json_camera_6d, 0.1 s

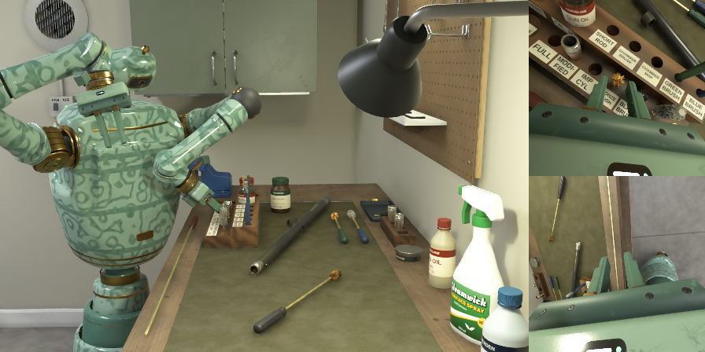R -335 -80 1277, 28 96 -6, -96 28 -7, 24. L -126 101 1648, 66 61 43, 42 17 -89, 31. Base. Camera 1397, -1 -98 -20
{"right": {"position": [-0.335, -0.080, 1.277], "rotation": [0.055, -0.079, -0.995, -0.958, 0.277, -0.075], "gripper": 0.024}, "left": {"position": [-0.126, 0.101, 1.648], "rotation": [0.618, -0.773, 0.146, 0.422, 0.169, -0.890], "gripper": 0.031}, "base": [0.000, 0.000, 0.000]}

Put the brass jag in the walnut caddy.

{"right": {"position": [-0.335, -0.080, 1.277], "rotation": [0.055, -0.079, -0.995, -0.958, 0.277, -0.075], "gripper": 0.024}, "left": {"position": [-0.141, 0.077, 1.636], "rotation": [0.605, -0.776, 0.177, 0.446, 0.146, -0.883], "gripper": 0.031}, "base": [0.000, 0.000, 0.000]}
